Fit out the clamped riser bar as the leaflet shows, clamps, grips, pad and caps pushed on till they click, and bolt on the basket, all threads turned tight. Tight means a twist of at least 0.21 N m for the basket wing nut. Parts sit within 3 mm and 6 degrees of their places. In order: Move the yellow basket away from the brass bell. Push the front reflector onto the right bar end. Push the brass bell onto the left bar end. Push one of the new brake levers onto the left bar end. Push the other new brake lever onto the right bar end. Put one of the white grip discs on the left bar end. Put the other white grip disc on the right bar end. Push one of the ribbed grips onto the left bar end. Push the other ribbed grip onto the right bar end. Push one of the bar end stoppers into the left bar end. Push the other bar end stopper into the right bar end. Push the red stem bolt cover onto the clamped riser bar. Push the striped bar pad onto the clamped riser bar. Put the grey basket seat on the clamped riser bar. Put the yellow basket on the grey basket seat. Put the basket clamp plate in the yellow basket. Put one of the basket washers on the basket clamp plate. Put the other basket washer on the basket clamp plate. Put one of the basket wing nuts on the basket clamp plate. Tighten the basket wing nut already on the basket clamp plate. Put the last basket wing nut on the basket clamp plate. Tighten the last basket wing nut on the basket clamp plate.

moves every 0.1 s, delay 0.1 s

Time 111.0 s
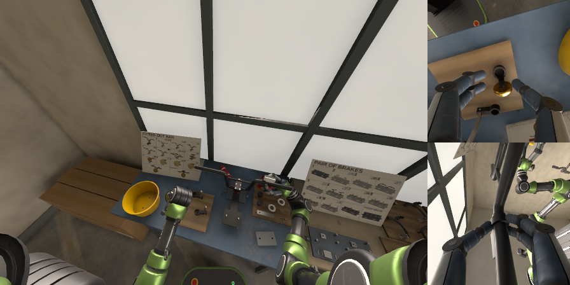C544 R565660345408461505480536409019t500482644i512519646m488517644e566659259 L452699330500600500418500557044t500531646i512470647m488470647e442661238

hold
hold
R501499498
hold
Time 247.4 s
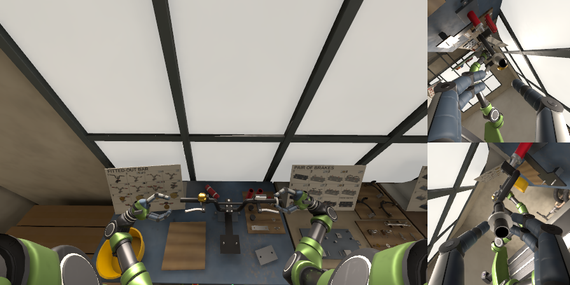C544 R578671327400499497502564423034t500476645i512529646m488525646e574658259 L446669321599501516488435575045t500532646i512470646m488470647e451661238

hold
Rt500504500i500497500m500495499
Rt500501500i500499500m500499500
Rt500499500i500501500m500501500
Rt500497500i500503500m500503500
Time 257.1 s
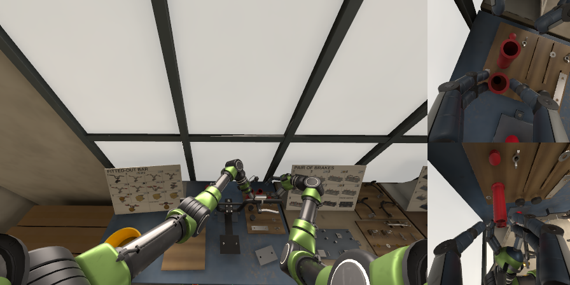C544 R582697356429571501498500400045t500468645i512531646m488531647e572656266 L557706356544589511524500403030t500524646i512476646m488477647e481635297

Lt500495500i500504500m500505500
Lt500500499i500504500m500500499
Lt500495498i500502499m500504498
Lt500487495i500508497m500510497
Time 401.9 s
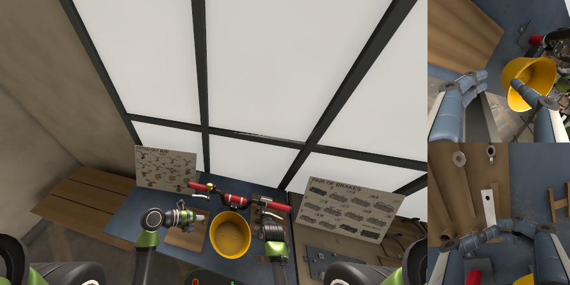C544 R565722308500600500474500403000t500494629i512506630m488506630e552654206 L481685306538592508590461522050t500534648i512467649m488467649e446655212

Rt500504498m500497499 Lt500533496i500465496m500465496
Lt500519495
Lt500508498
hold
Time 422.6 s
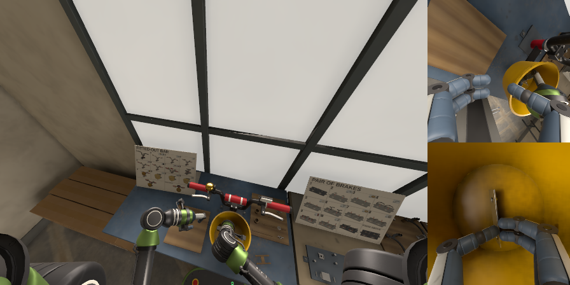C544 R517714299504600504475505403000t500492628i512508630m488508630e577657225 L480686307535593511590464522026t500522629i512479630m488479630e446656213

Rt500499500i500501500m500501500
Rt500498500i500502500m500503500
Rt500496500i500504500m500504500
Rt500495500i500505500m500505500
Rt500495500
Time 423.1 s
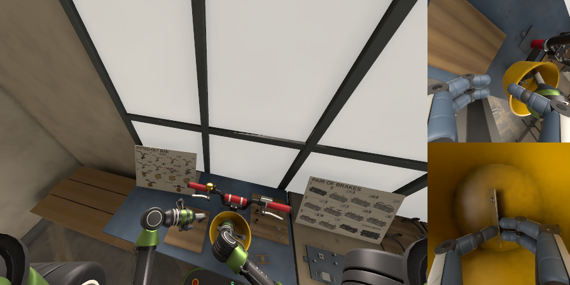C544 R517714299504600504475505403005t500489629i512511631m488511631e577657226 L480686307535593511590464522026t500522629i512479630m488479630e446656213

Rt500497501i500503500m500503500
Rt500498501
hold
R500499499499500500500
R501498499493500502500
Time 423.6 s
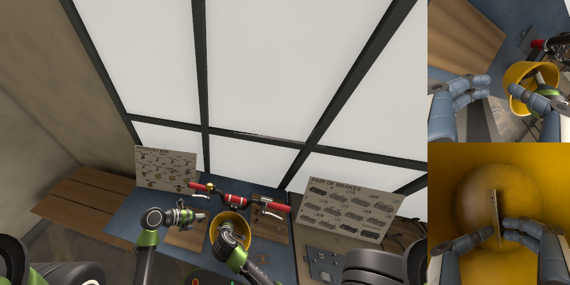C544 R517714299504600504475505403013t500485629i512514631m488514631e577657226 L480686307535593511590464522026t500522629i512479630m488479630e446656213

R502496498487500503500
R503495498483500505500
R503494498481500505500
R503494498481500506500
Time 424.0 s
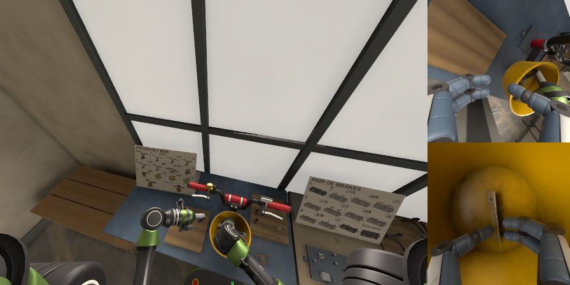C544 R517713299500600492475492404013t500485629i512514631m488514631e574657225 L480686307535593511590464522026t500522629i512479630m488479630e446656213

R503494499482500505500
R503496499487500504500
hold
hold
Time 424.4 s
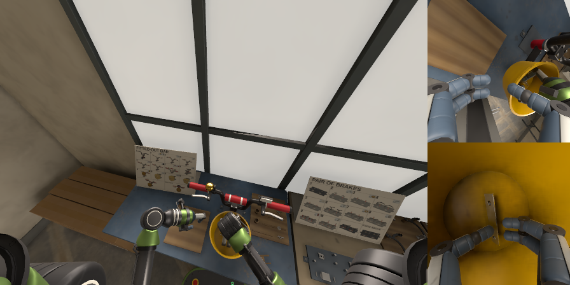C544 R518712298495597474476474407013t500485629i512514631m488514631e568659227 L480686307535593511590464522026t500522629i512479630m488479630e446656212

hold
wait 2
R499500497
R499500495
R499500493
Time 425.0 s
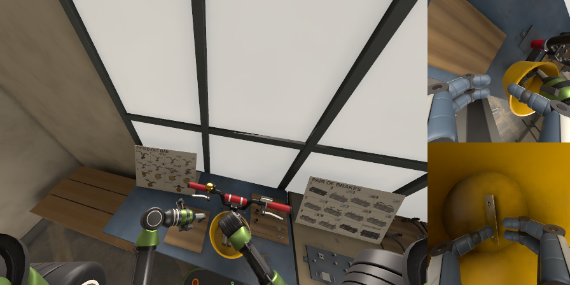C544 R518711298495596473476472407013t500485629i512514631m488514631e567659227 L480686307535593511590464522026t500522629i512479630m488479630e446656213

R499500493
R499500494
R499500494
R499501495
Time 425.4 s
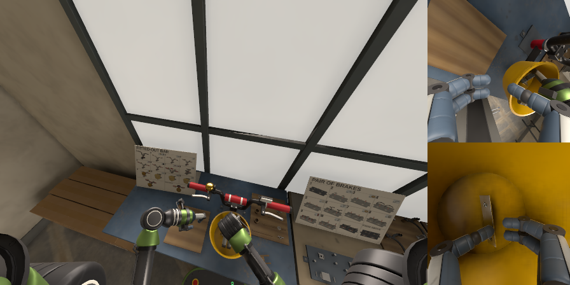C544 R518712296495596473476473407013t500485629i512514631m488514631e568659226 L480686307535593511590464522026t500522629i512479630m488479630e446656213

R498501495
R498501495
R498501495
R499501496
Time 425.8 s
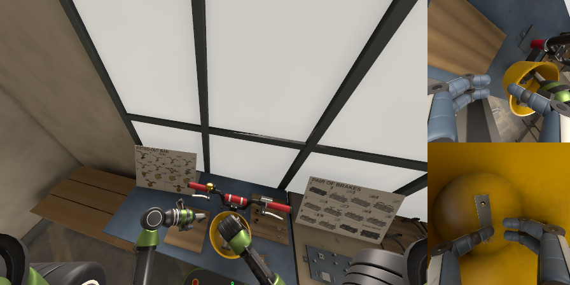C544 R517712295495596473476472407013t500485629i512514631m488514631e569658226 L480686307535593511590464522026t500522629i512479630m488479630e446656213

R499502497
hold
R500501498
hold
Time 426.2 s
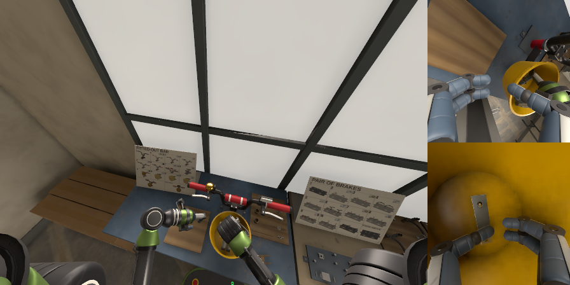C544 R517712294495596473476472407013t500485629i512514631m488514631e570658226 L480686307535593511590464522026t500522629i512479630m488479630e446656213

hold
hold
R501486503t500493500i500507500m500507500 L505488508504502499500
R502472506 L510475518508504499500
R502456507 L515460528512507498500
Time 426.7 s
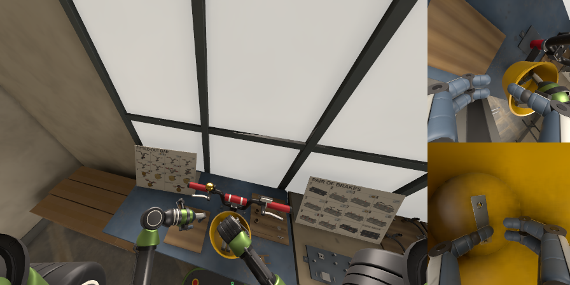C544 R517711294495596473476472407019t500482630i512517631m488517631e570658226 L480685308535593512591463521026t500522629i512479630m488479630e446656213

R501446505m500502500 L519451535515508498500
R499439504501500501500 L521445538517508498500
R498436504504500503500 L522442539519508498500
R496439505507500506500 L522441539519507498500
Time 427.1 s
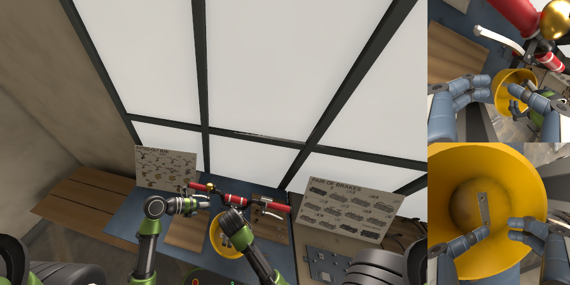C544 R517695296494596474476473407026t500478630i512521631m488521631e567659228 L486670319538590523591459508026t500522629i512479630m488479630e445659223

R495446506510500507500 L522441538520506498500
R496463505508500506500 L522441538520505498500
R497479503 L522441537520505498500
L520445534518504498500
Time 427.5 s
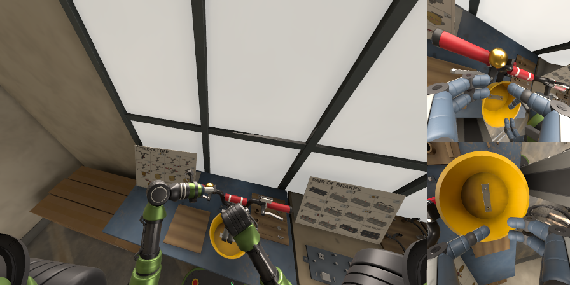C544 R516680298488598483477480405026t500478630i512521631m488521631e566659230 L493652331541583538590458494026t500522629i512479630m488479630e445661238

L517451529516503499500
L512466519511501499500
hold
R500499498
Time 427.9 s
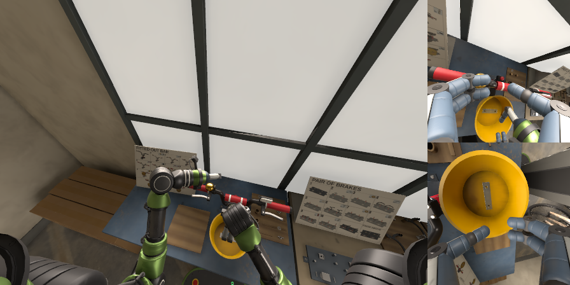C544 R515679298487598483478481404026t500478630i512521631m488521631e566659229 L498639340543576549590459484026t500522629i512479630m488479630e447661251

R500499498
hold
hold
hold
hold
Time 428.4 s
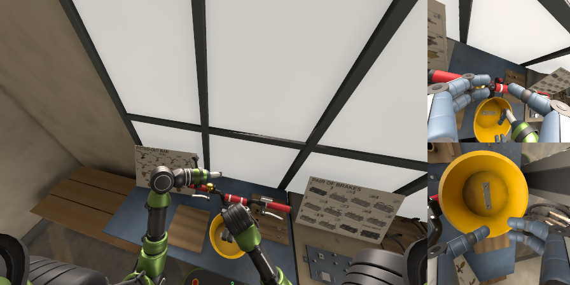C544 R516678298487598483478481404026t500478630i512521631m488521631e566660230 L498637341544575550590458484026t500522629i512479630m488479630e447660252

L499499499
hold
L499499498
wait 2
B500501496
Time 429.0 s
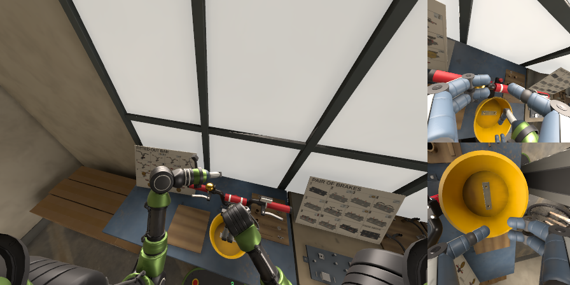C544 R515678298487598483478481404026t500478630i512521631m488521631e566660230 L498637341544575550589458484026t500522629i512479630m488479630e447660252

L500499499 B500506485
B499512468
B499518451
B500522439
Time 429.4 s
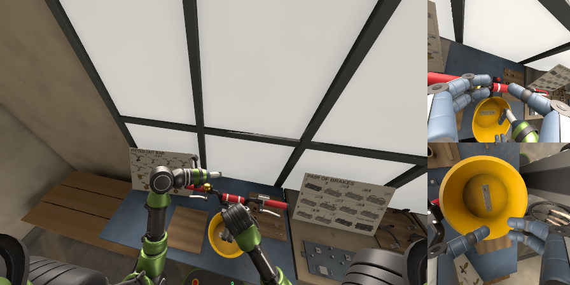C544 R515679298487598483478480404026t500478630i512521631m488521631e565659231 L497637341544575550590459484026t500522629i512479630m488479630e446660251

B500525431
B500526428
B500525429
B500523436
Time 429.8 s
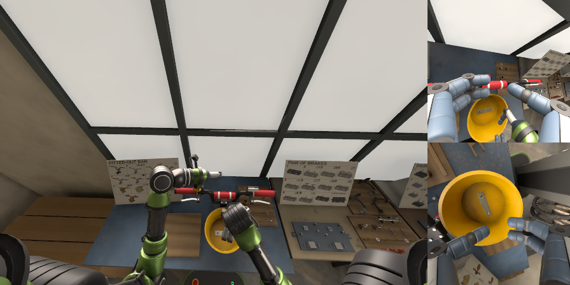C544 R516678298487598483478481404026t500478630i512521631m488521631e567660232 L498637341544575550589458484026t500522629i512479630m488479630e448660251

B499519447
B499514462
B500507479
B500500489
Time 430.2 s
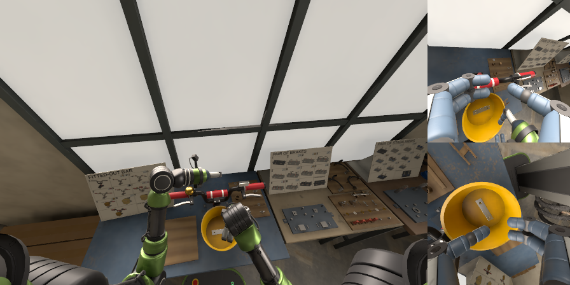C544 R516678298487598483478481404026t500478630i512521631m488521631e567660230 L498637341544575550589458484026t500522629i512479630m488479630e448660252

B501494483
B502488467
B503482450
B503477437
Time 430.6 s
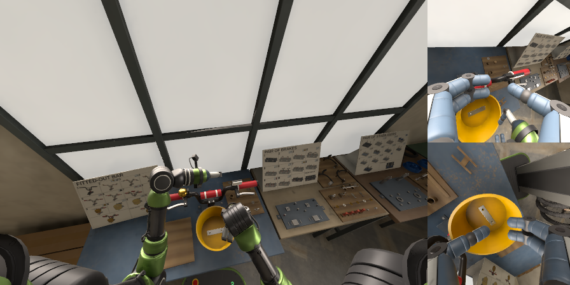C544 R516678298487598483478481404026t500478630i512521631m488521631e566660231 L498637341544574550589458484026t500522629i512479630m488479630e447660251

B503475430
B502475427
B502476430
B502478438
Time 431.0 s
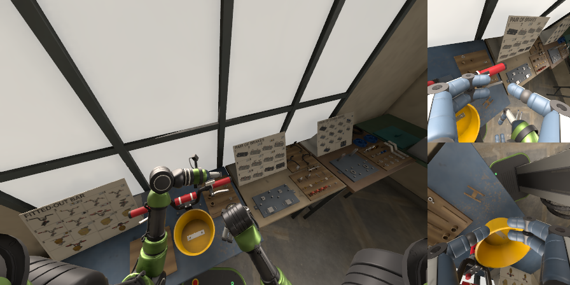C544 R515679298487598483478480405026t500478630i512521631m488521631e564659231 L498637340544575550590458484026t500522629i512479630m488479630e444660250

B502483451
B502488466
B501495484
hold
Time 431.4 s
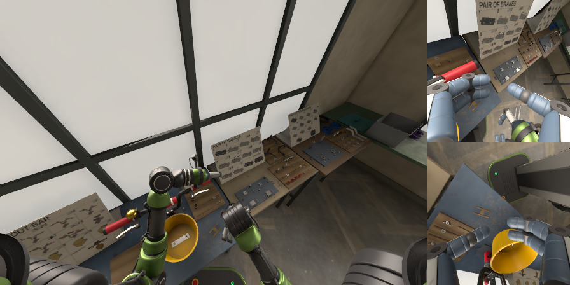C544 R515679298487598483478481404026t500478630i512521631m488521631e564659230 L497637341543575550590459484026t500522630i512479630m488479630e445660252

hold
hold
hold
hold
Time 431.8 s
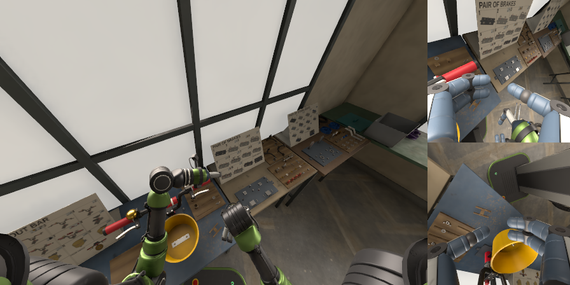C544 R516678298487598483478481404026t500478630i512521631m488521631e566660230 L498637341544575550589458484026t500522630i512479630m488479630e448660252

L499511511498499503500
L495523523495498506500
L490537537493497509500
L487545545491497510500
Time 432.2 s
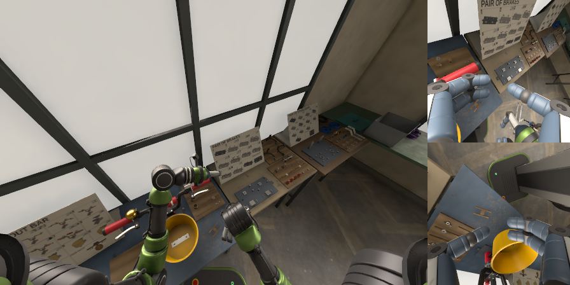C544 R515679298487598483478481404026t500478630i512521631m488521631e565660230 L497641345541577549591461486026t500522630i512479630m488479630e447660254

L484551549489496511500
L482554548487495510500
L478557543485494510500
L474560537484493509500
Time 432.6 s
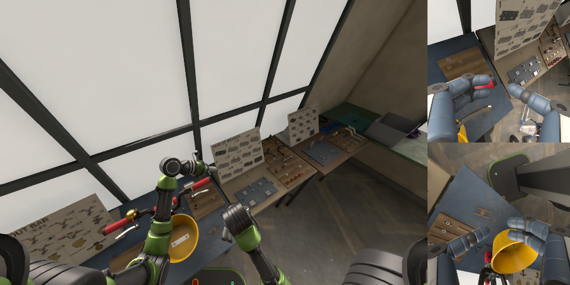C544 R515679298487598483478481404026t500478630i512521631m488521631e566659230 L492657359530586540595470494026t500522630i512479630m488479630e448659263

L470561530485493509500
L467563525485493509500
L465563521486493509500
L463564519486494509500
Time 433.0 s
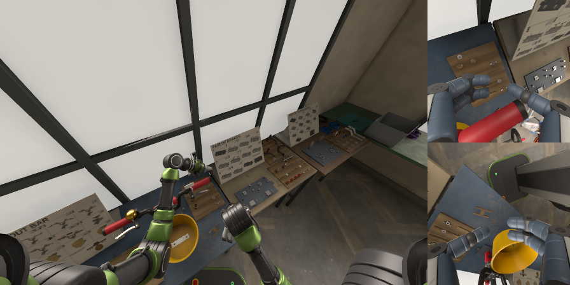C544 R515678298487598483478481404026t500478630i512521631m488521631e566659229 L483676369519594527598478505026t500522630i512479630m488479630e448657271

L461563517487494509500
L459563516487493509500
L457562516487492508500
L457561515487491508500
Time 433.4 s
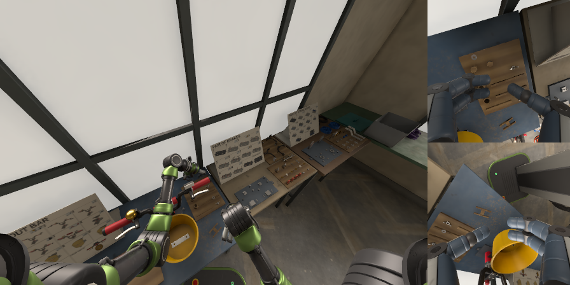C544 R515678298487598483478481404026t500478630i512521631m488521631e566659229 L471696374509599514598489514026t500522630i512479630m488479630e447655277

L459557513488491507500
L463549510491492506500
L474533506494494504500
L485518503497497503500
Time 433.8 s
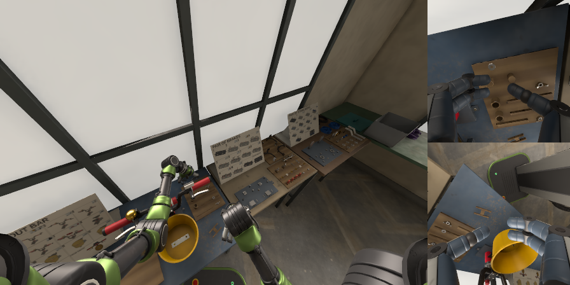C544 R516678298487598483478481404026t500478630i512521631m488521631e566659229 L459713378502600501597498524026t500522630i512479630m488479630e444651286

hold
hold
hold
hold
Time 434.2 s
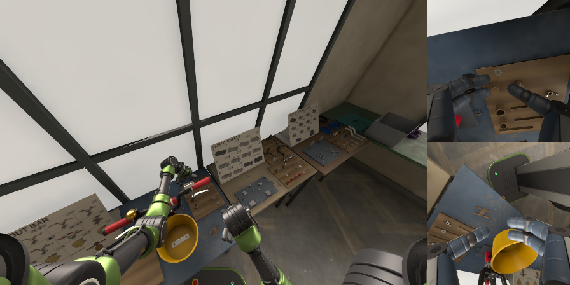C544 R516678298487598483478481404026t500478630i512521631m488521631e566659229 L456716379500600500597500525026t500522630i512479630m488479630e443649289

L500509499
L499519499
L499528498
L499530499501500500500
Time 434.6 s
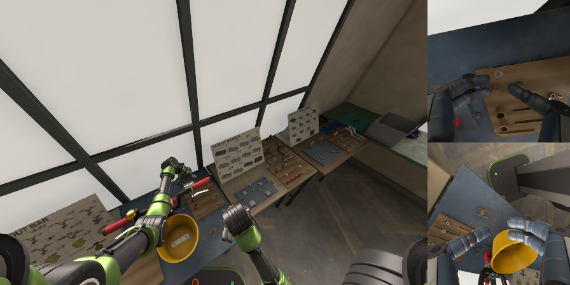C544 R516678298487598483478481404026t500478630i512521631m488521631e566659229 L456719379500600500597500525026t500522630i512479630m488479630e443649289

L499527498
L500523498
L500515499
L500508499
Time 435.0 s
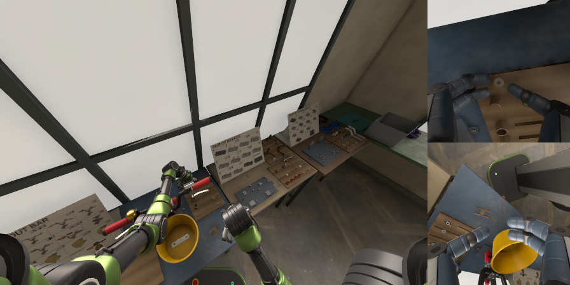C544 R516678298487598483478481404026t500478630i512521631m488521631e566659229 L456728378500600500597500525026t500522630i512479630m488479630e443648290

hold
hold
hold
Lt500497501i500504500m500504500
Lt500496501i500505500
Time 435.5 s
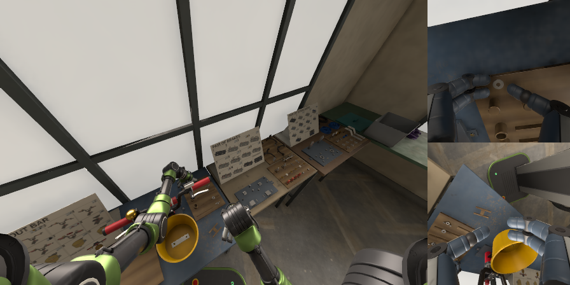C544 R515679298487598483478481404026t500478630i512521631m488521631e566659230 L456728379500600500597500525025t500521628i512479630m488479630e443648292

Lm500505500
Lt500496501i500505500m500505500
Lt500496501i500505500m500505500
Lt500496501i500505500m500505500
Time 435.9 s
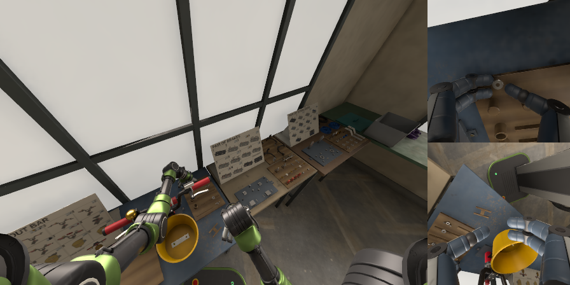C544 R515679298487598483478481404026t500478630i512521631m488521631e566659230 L456728379500600501597500525016t500517629i512484630m488484630e443648291

Lt500496501i500505500m500505500
Lt500496501i500505500m500505500
Lt500496501i500505500m500505500
Lt500496501i500505500m500505500
